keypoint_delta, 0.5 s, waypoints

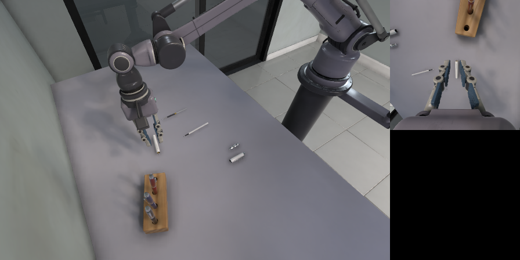R -122 471 345, 13 98 -12, -95 9 -29, 22. Camera 585, -1 78 62, 100 1 0

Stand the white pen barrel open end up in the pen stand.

R527533450438485630430477624
